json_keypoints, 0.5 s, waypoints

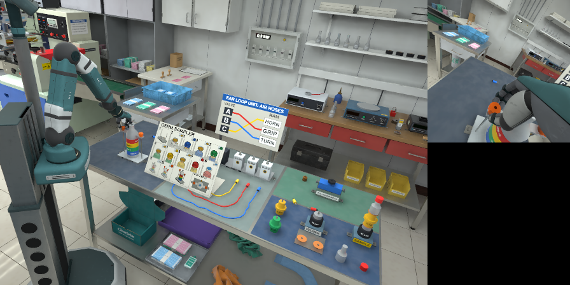R 318 369 1034, -13 21 -97, 83 55 0, 17, tips 13 31 124, 23 64 125, 6 62 123. Base. Camera 335 -1233 1786, 29 83 -47, 95 -29 9
{"arm": {"points": [333.8, 344.1, 1150.0, 302.3, 358.6, 1033.6, 333.3, 379.3, 1033.7], "thumb": [13.2, 30.7, 123.7], "index": [23.3, 64.4, 124.7], "middle": [6.0, 61.5, 123.2]}, "base": [0.0, 0.0, 0.000]}

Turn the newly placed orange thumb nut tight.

{"arm": {"points": [336.1, 315.1, 1139.9, 308.0, 364.5, 1033.6, 328.9, 371.7, 1033.7], "thumb": [20.1, 59.6, 111.7], "index": [21.7, 52.8, 120.8], "middle": [5.3, 50.7, 119.3]}, "base": [-0.1, 0.0, 0.000]}
